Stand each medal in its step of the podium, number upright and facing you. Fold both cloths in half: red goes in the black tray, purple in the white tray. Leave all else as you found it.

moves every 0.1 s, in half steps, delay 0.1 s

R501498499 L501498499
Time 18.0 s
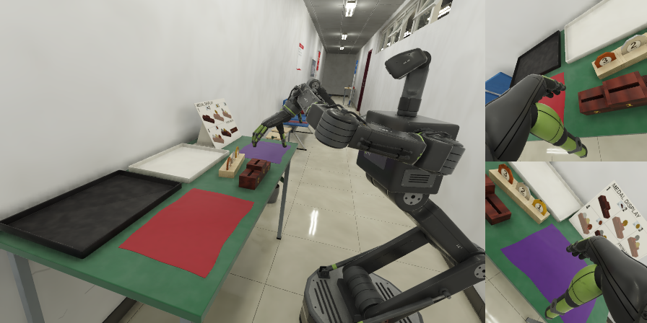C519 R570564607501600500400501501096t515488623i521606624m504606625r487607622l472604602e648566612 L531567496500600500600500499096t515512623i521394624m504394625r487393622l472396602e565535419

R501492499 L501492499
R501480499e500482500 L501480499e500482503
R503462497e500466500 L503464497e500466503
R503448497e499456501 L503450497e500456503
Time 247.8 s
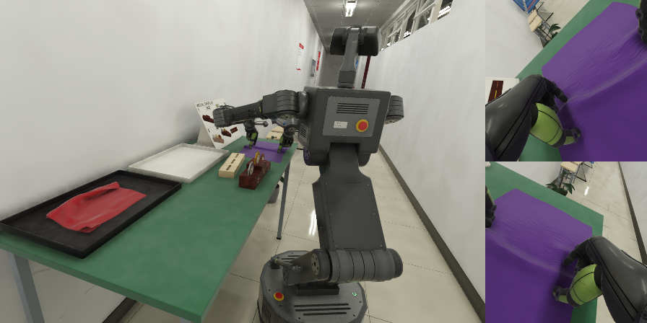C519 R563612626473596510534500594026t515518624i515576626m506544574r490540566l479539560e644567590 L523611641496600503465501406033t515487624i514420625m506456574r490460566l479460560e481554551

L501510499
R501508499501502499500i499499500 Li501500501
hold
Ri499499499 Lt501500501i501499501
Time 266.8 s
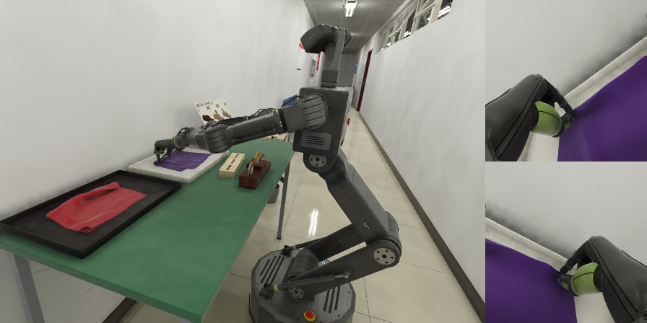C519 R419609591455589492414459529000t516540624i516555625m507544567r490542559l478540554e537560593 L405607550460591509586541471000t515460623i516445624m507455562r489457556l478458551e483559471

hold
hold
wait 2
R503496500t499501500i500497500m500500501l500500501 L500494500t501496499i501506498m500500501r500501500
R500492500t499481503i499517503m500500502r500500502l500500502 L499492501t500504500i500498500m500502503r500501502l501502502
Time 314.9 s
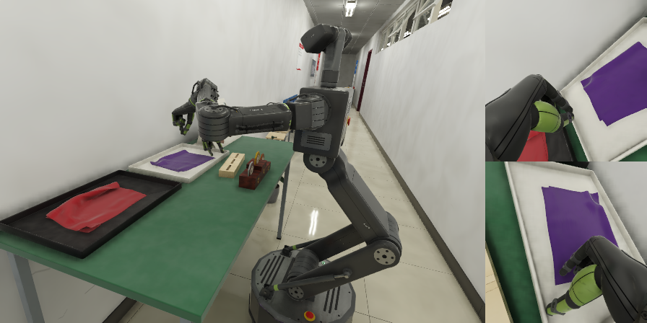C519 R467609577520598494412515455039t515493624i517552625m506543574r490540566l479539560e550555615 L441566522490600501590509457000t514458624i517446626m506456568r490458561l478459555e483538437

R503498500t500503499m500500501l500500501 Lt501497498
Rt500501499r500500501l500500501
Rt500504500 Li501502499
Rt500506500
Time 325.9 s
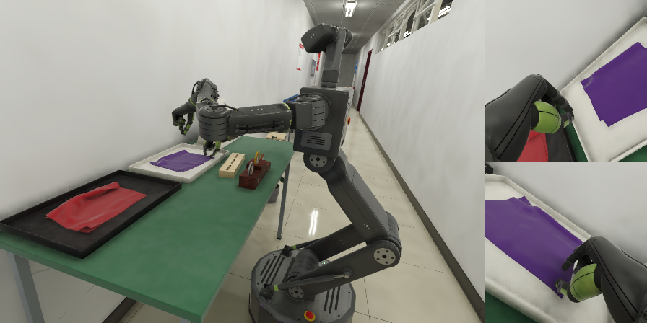C519 R461610578468594492407470521008t516530624i516564625m506544574r490540566l478539560e565571619 L441566522490600501590509457000t515458623i517446625m506456568r490458561l478459555e483538437

R489504506
R488504508
R488504508t498498500
R489504506t499499500
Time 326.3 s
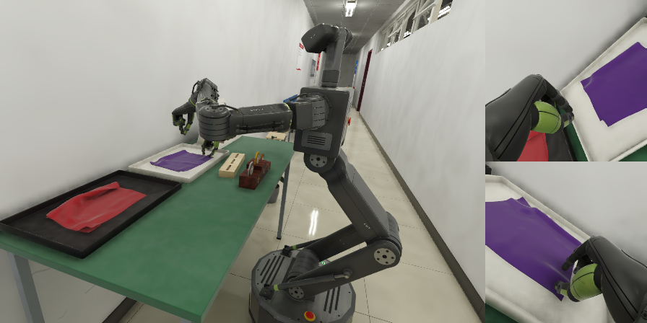C519 R459610579468594492407470521011t515528625i516564625m506544574r490540566l478539560e563570618 L441566522490600501590509457000t515458623i517446625m506456568r490458561l478459555e483538437

R490504505501502501500
R492502506t499500500
R493502505
Rt499501500
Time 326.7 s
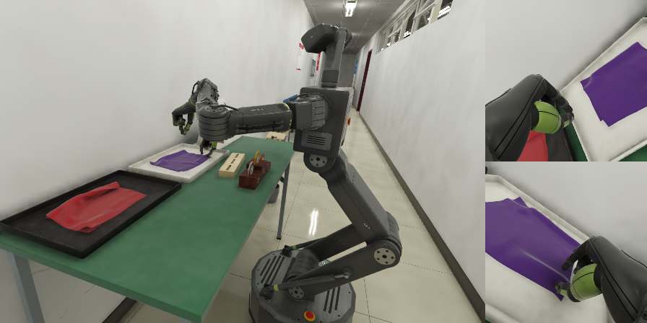C519 R456610580468594492407470522011t515528625i516564625m506544574r490540566l478539560e562570617 L441566522490600501590509457000t515458623i517446625m506456568r490458561l478459555e483538437

Li501503500
hold
R501500501
Rt500500499
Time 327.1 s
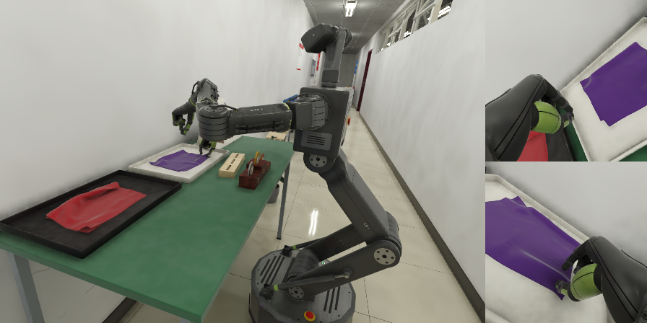C519 R456610580468594492407470522009t514530625i516564625m506544574r490540566l478539560e561570617 L441566522490600501590509457000t515458623i517446626m506456568r490458561l478459555e483538437

hold
R501498501t500487499i499512500 L503496500t500502500i499498500m500500501r500501500
R503494500t501471499i499524500 L506494497t500524504i498477503m500501503r500500502l501501502
R503490500t501456497i499533500 L508492494t499544502i498456500m500500505r500500502l501501504
R503488500t502455494i500527499 L508492494t500549498i499455497m500500505r500500502
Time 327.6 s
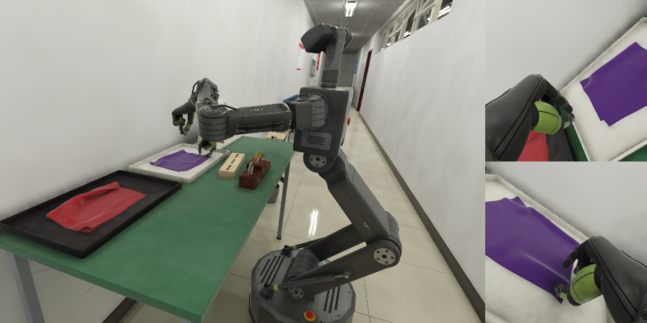C519 R456609581467594492407470522025t515520624i515576626m506544574r490540566l478539560e561570617 L441565521490600501590509457001t514464625i516440627m506456569r490459561l478460555e483538437

R503486500t501461490i501516498 L508490494t501533495i500470494m500500502r500500502l500501502
R503478500t501475489i501507498 L510490492m500500502r500500502l500500501
R501466501t499496498 L511490494i500496499m500500501l500500501
R503464500t499512506 L512490492t500501500r500501501
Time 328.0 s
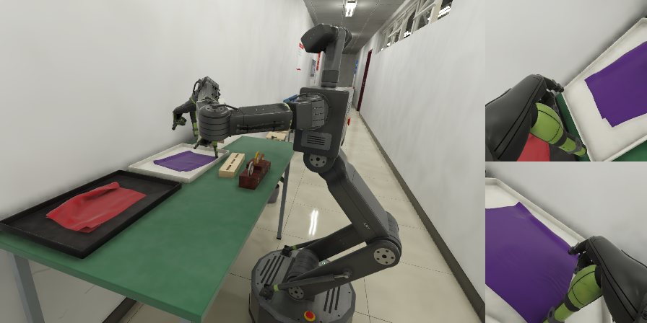C519 R456606580468594492407470522086t517472616i515603625m506544574r490540566l478539560e561568618 L443564520490600501590509457071t515512623i515394623m506456573r490459564l478461559e483538435

R503454500t499517508 L511488491r500501501
R506442500t499513506 L510488492
R510430501499500499500 L510490492t500499500i500501500
R516428501498502496500e494462516 L510490492r500500501
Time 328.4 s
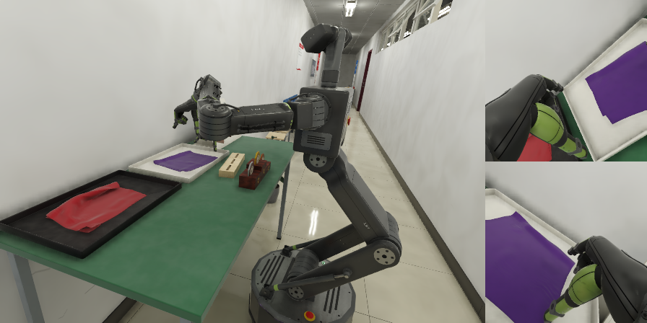C519 R456596581468594492407470522073t516485622i515602625m506544574r490540566l478539560e560565619 L444562518490600501590509457073t515513623i515393623m506456574r490460565l478461559e484537433

R524424503498508493500e491456516 L510488492
R533422503497514489500 L510488492
R538418502494516486500 L511490494
R543420504492516485500 L511490494
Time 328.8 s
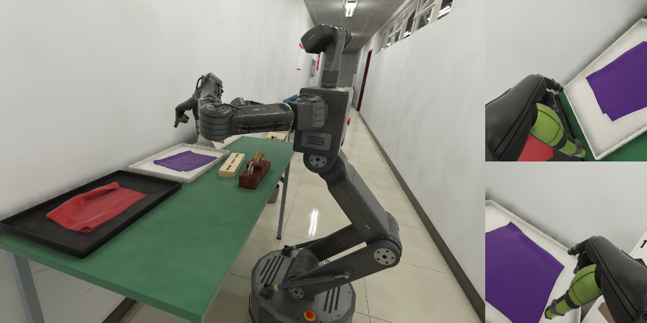C519 R461581581472596492407475528070t515488623i515602625m506544574r490540566l478539560e559556623 L446560516490600501590509457072t515512623i515394623m506456574r490460566l478461559e484536432

R543422506494514486500 L510490492
R541424505495514487500 L510490492
R534438504495512490500e492458503 L510492492
R524454503497508492500 L508492494
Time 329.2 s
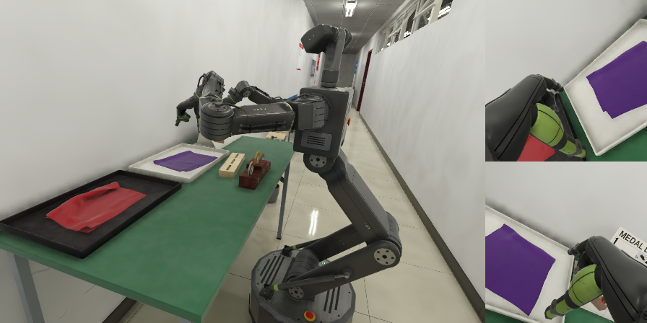C519 R469564582480598490409485539070t515488623i515602625m506544574r490540566l478539560e557547624 L448559515490600501590509457072t515512623i515394623m506456574r490460566l478461559e485536431

R514472502497504494500 L507494495
hold
R503498500
hold
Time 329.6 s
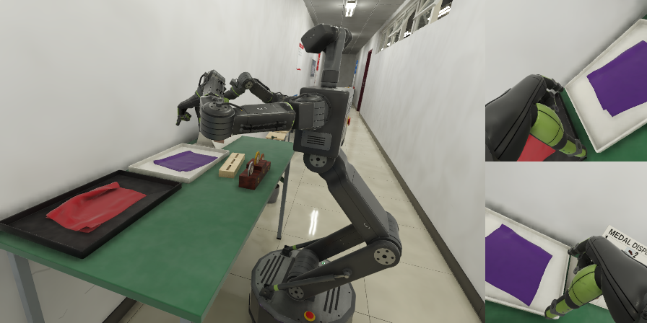C519 R473558582484598489410490543070t515488623i515602625m506544574r490540566l478539560e556543624 L449558514490600501590509457072t515512623i515394623m506456574r490460566l478461559e485535430

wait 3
L503496503
hold
hold
L501498501
hold
hold
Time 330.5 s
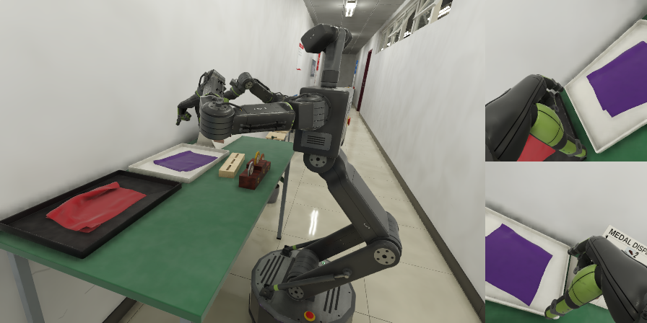C519 R473558582484598489410490543070t515488623i515602625m506544574r490540566l478539560e556543624 L449558514490600501590509457072t515512623i515394623m506456574r490460566l478461559e485535430

L503498500
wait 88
R503506497501500501500t500515501i500489500 L502506504501502501500t500483502i500518502
R500516494502498504500t500516501i500488500 L500516508503502503500t500482502i500519502
R498524490502496504500t500514501i500489500 L501524511506502503500t500485501i500516501
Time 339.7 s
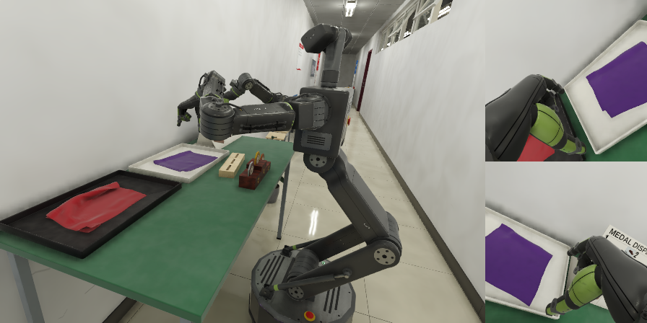C519 R473559582483598490410489542058t515497624i515595626m506544574r490540566l478539560e556543624 L449559515490599502589510456057t515503624i515405625m506456574r490460566l478461559e485536430

R495528490503496506500t500512500i500489500 L501526511507502504500t500489500i500512500
R497528489503496506500t500513500i500487500 L501526511507502504500t500488500i500512500
R497528489502494507500t500512500i500488500 L499526513507502504500t500487500i500512500
R498528490502494507500t500511500i500488500 L499528513507502504500t500489500i500512500
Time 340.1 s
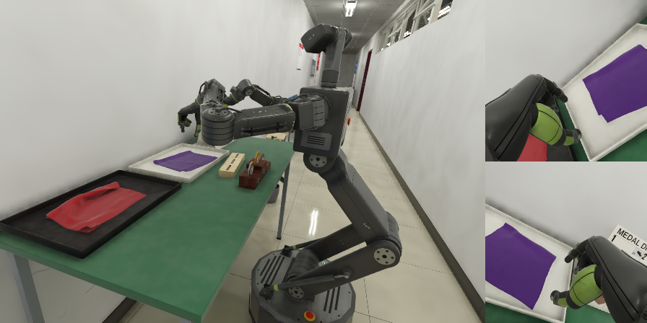C519 R471565580480598491409485539033t515513625i515580625m506544574r490540566l478539560e557547624 L448565517487599507589514456032t515487625i515423625m506456574r490460566l478461559e486539429

R497528492503496506500t500509500i500488500 L499528513506502505500t500491500i500512500
R495526490502496504500t500509500i500488500 L499526513506502505500t500491500i500512500
R497526489502496504500t500510500i500488500 L499526513506502503500t500489500
R497528489502496507500t500511500i500494500 L499526513506502503500t500488500i500506500
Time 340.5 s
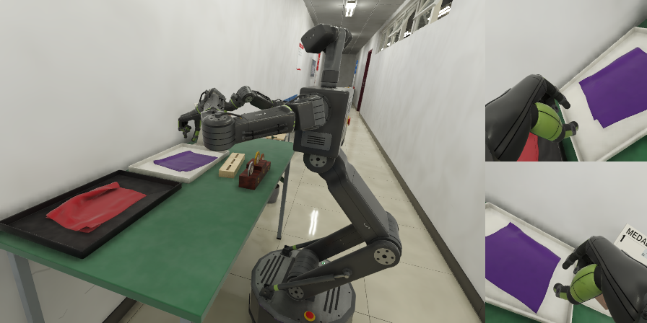C519 R470572577477597491409481536014t515525625i515565626m506544574r490540566l478539560e558552624 L447571520485598512587519455012t515474625i515437626m506456574r490460566l478461559e487543428

R497528489502494507500t500507500i500496500 L499526513507502504500t501498499i501504499
R498528490503494506500t500504499i501494499m500500499r500500499l501500499 L499526513507502504500t501494498i502510498m500500498r500500498l501500498
R498528490503496506500t500503500i501497500m499500500r501500500l501500500 L498528511506502505500t500497499i500502499m499500500r500500499l501500500e503512500
R497528489502496507500t500504499i501496499r500500499 L499528513506502505500t500493499i500504499m500500499r500500499l500500499
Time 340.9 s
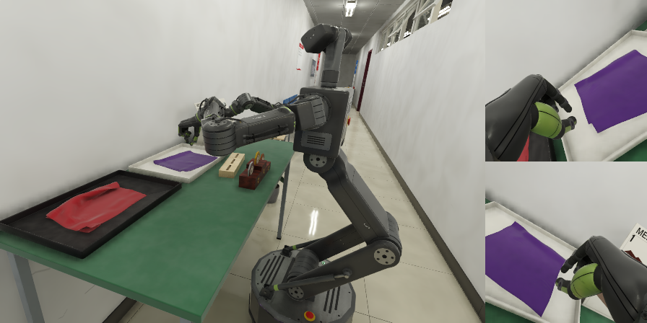C519 R469578575473596492408476532001t515534624i516557625m506544574r490540566l479539559e559556623 L446577523483597517586523455000t516466624i517446624m506456573r490460565l479461559e488547428

R495528490502496507500t500502500i500501500m500500501r500500501e504512498 L499526513507502504500t501491498i501505498m500500497r500500497l500500498
R497528492503496506500 L501526511506504503500t501491497i501507497
R497526492503496506500 L501526511506504503500t499503501i499497501m500500502r500500502l500500502
R497528489502494504500 L499526513507502504500t499505502i499494502m500500502r500500502l500500502
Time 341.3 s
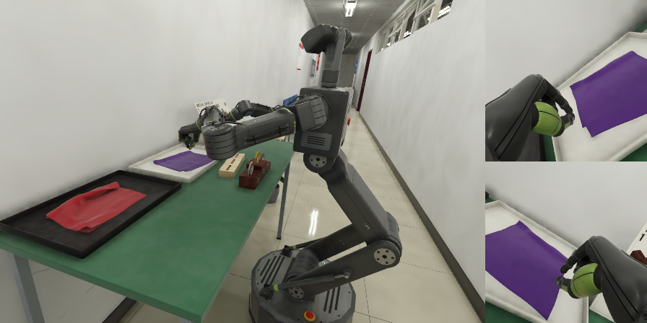C519 R467585573469595493408472528000t515536624i516557625m506544574r490540566l479539560e560559622 L445584526480596521584527454000t516460623i517448623m506456571r490460563l479461557e488550428

R497528489500494506500 L498526514507502504500m500500502r500500502
R497528489502496507500 L499528513506502505500m500500501r500500501l501500501
R498528490503496506500 L501526511506502505500
R498526490503494506500 L499526510507502504500
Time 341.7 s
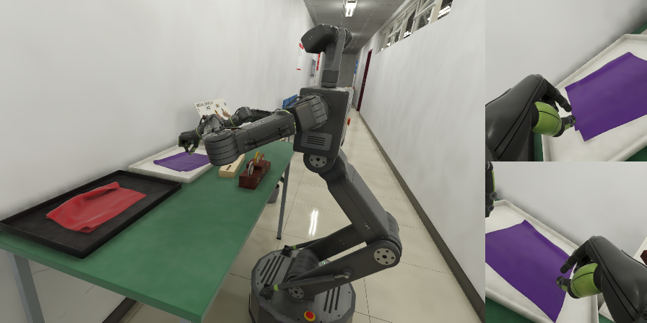C519 R466591570465594493409468525000t515536624i516557625m506544575r490540567l479539560e561563621 L445590529478594526583532454000t515465625i516443625m506456574r490460566l479461559e489554429

R498524493502494507500 L498524509507502504500
R500520494 L500520506
R500516497 L502514504
R501514499 L502512504501500501500
